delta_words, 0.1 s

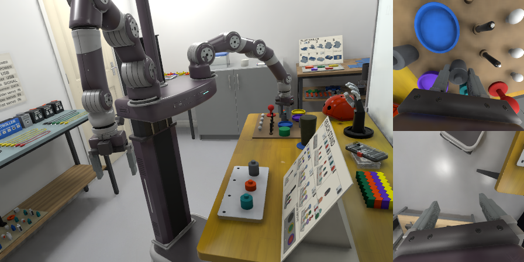R -293 382 707, 0 100 -1, 100 0 1, 94. L 450 577 1509, 1 100 0, -64 0 77, 41. Base. Camera 1364, -5 37 93, 99 13 0

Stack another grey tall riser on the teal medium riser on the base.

R right 0 L right 0 tipaway 0 close 33 B500500500
